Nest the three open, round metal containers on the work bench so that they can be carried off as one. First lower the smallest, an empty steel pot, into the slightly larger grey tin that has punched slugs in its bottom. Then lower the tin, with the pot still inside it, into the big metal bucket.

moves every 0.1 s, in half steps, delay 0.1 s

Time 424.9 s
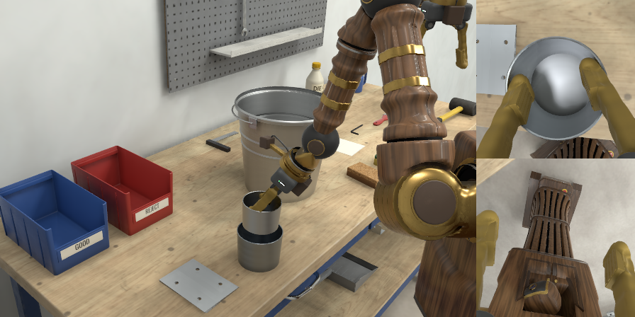C527 R606573501501600500600499507100e665533451 L516646476451584523543500590046e561528441

L496514496
L496532498
L496554498
L496570496
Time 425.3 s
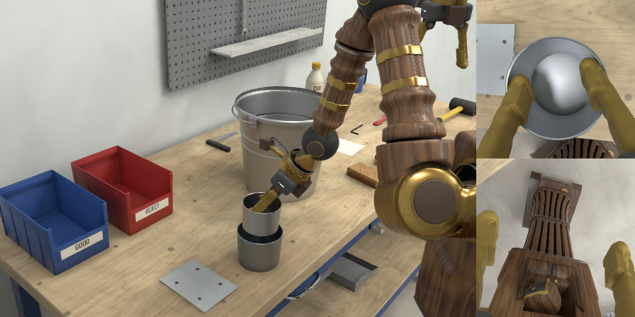C527 R606573501501600500600499507100e665533451 L516648477451584523543500590046e559529442

L497576494
L497576492
L499568494
L499558494
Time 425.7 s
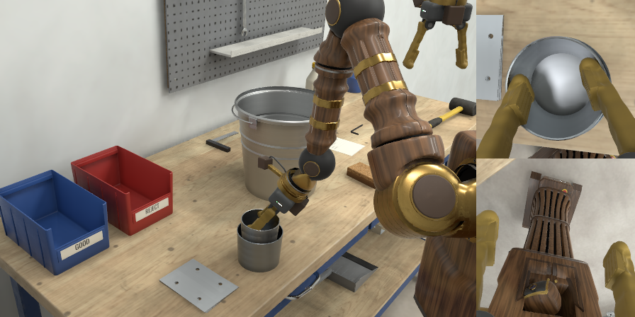C527 R606573501501600500600499507100e665533451 L515660477451584523543500590046e549538451

L499542494
L499530494
L499516494
hold
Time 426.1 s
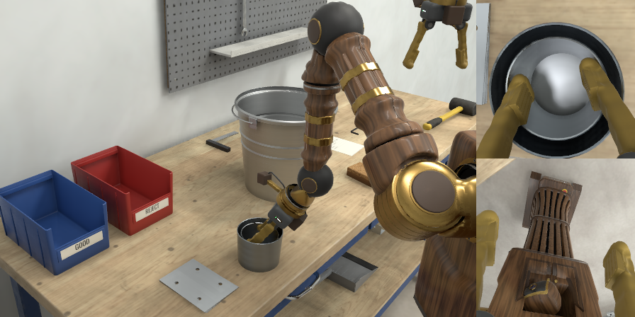C527 R606573501501600500600499507100e665533451 L515668477451584523543500590047e544546456

L497502492500500500490
L497502492500500500490
L497502494500500500490
L497500494500500500490
